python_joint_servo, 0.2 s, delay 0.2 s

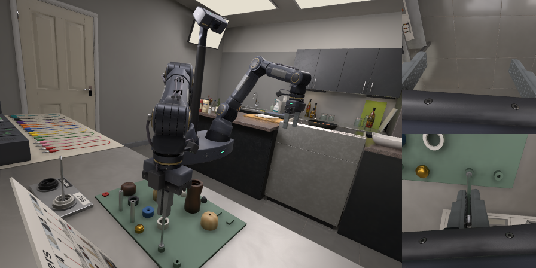R joints 28 46 -21 50 -1 72 36, 503 -585 985, 0 0 -100, 97 23 0, 5. L joints -14 24 1 84 -20 79 20, 483 167 1139, 0 0 -100, 0 100 0, 110. Torso joints 573. Base. Camera 837 -842 1291, -67 70 -25, 70 70 11
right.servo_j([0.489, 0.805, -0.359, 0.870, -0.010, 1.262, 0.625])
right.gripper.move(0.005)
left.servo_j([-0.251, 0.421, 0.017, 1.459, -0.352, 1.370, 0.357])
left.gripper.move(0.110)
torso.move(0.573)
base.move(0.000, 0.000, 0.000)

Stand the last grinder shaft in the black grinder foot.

right.servo_j([0.481, 0.778, -0.362, 0.856, -0.014, 1.304, 0.624])
right.gripper.move(0.000)
